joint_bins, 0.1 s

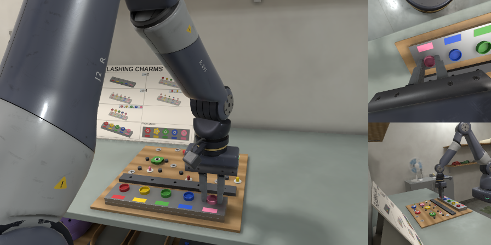R joints 19 38 100 1 41 -20, 440 -132 43, 0 1 -100, 0 100 1, 25. Torso joints 498. Base. Camera -50 -216 417, 90 26 -36, 26 -96 -5

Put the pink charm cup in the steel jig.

128 128 128 128 128 128 93 128 128 128 128
